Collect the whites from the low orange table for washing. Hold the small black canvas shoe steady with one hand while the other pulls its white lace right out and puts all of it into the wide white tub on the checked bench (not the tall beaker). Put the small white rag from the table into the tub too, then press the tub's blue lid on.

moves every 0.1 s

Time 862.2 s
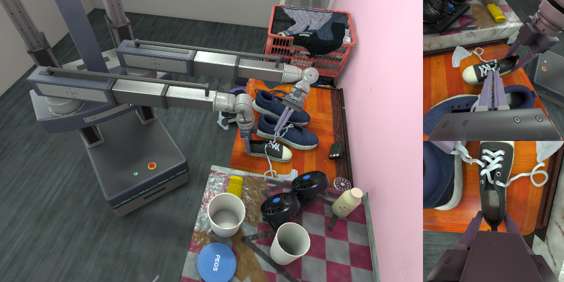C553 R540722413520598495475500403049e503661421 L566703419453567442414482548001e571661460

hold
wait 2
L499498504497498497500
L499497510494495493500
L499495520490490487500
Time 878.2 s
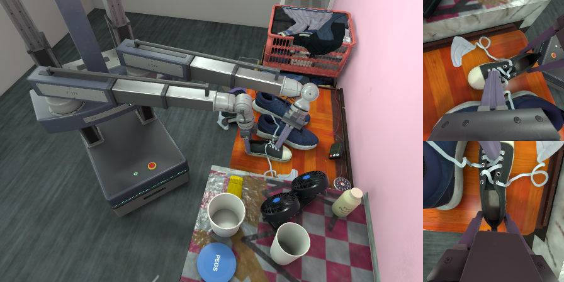C553 R541722413520598495475500403049e503661421 L568714408463584461413483547000e567661441

L502495503498500502500
L502495502498500502500
hold
hold
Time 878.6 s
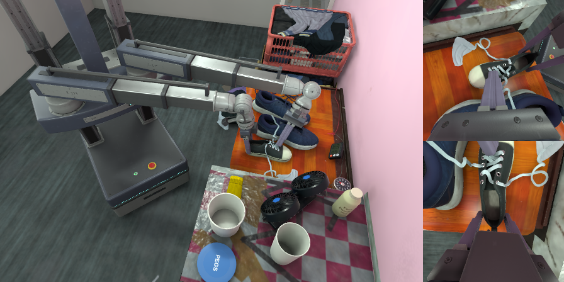C553 R541722413520598495475500403049e503661421 L569713409461582459414483548000e569661443

hold
L500499502500500499500
L502499504499500498500
L504500506
L505501507500499497500
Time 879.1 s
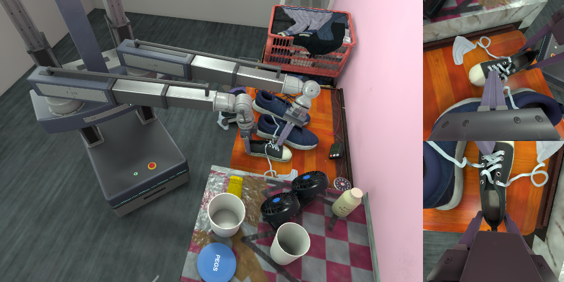C553 R541722413520598495475500403049e503661421 L569713411462583458413484548000e569661444

L504502507501499497500
L503502506502500498500
hold
hold
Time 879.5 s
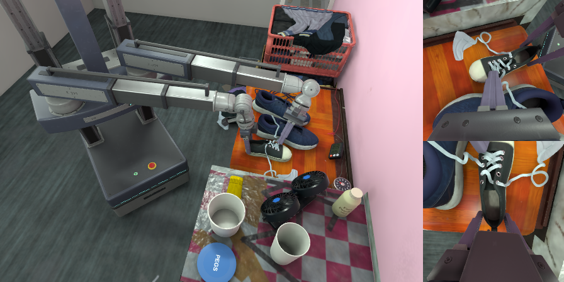C553 R540722413520598495476500403049e503661421 L571714413464584459413486547000e569661445

hold
hold
hold
hold
